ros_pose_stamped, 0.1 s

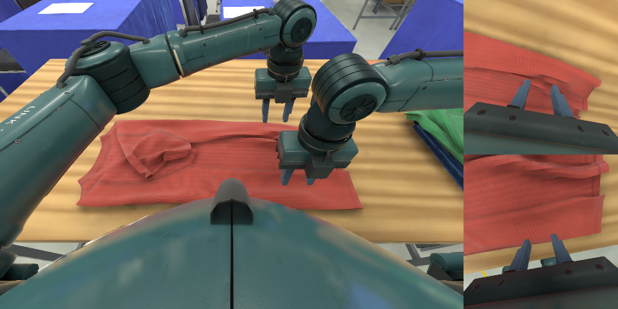R 288 -135 877, -1 -2 -100, 0 -100 2, 41. L 463 -112 885, -1 -6 -100, -1 -100 6, 41. Base. Head 0 54. Camera 102 1 1216, 59 0 -81, 0 -100 0
right_pose: {position: {x: 0.2877, y: -0.1350, z: 0.8771}, orientation: {x: 1.000, y: 0.002, z: -0.004, w: 0.010}}
right_gripper: {position: 0.0409}
left_pose: {position: {x: 0.4633, y: -0.1115, z: 0.8848}, orientation: {x: 1.000, y: -0.006, z: -0.002, w: 0.029}}
left_gripper: {position: 0.0411}
base: {forward: 0.0000, left: 0.0000, turn_left: 0.000}
head: {pan: 0.001, tilt: 0.943}

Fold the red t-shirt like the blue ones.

right_pose: {position: {x: 0.2877, y: -0.1354, z: 0.8769}, orientation: {x: 1.000, y: 0.002, z: -0.004, w: 0.009}}
left_pose: {position: {x: 0.4633, y: -0.1119, z: 0.8848}, orientation: {x: 1.000, y: -0.006, z: -0.002, w: 0.029}}
base: {forward: 0.0000, left: -0.0305, turn_left: 0.000}
head: {pan: 0.002, tilt: 0.942}
